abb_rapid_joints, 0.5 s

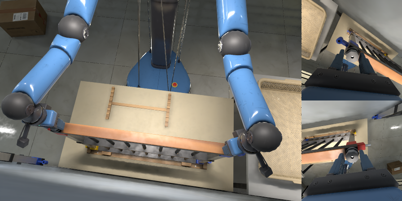R joints 10 67 42 0 -109 168, 732 -324 1236, 0 0 -100, 4 -100 0, 46. L joints 10 67 41 0 -108 -168, 734 326 1238, 1 0 -100, 37 -93 1, 46. Torso joints 836. Base. Camera 863 64 2010, -33 -6 -94, -13 99 -2
T_ROB_R: MoveAbsJ [9.6,67.1,41.6,0.3,-108.8,168.5], vmax, fine, tool0;
T_ROB_R: g_MoveTo 46.3;
T_ROB_L: MoveAbsJ [9.7,67.4,41.3,0.3,-108.4,-167.9], vmax, fine, tool0;
T_ROB_L: g_MoveTo 46.3;
Set_torso [835.8];
Set_base [0.0,0.0,0.0];

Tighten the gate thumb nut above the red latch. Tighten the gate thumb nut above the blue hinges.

T_ROB_R: MoveAbsJ [9.5,67.1,41.5,0.4,-108.5,133.4], vmax, fine, tool0;
T_ROB_L: MoveAbsJ [9.6,67.2,41.6,0.2,-108.3,-133.7], vmax, fine, tool0;
Set_base [-0.1,-0.2,0.0];
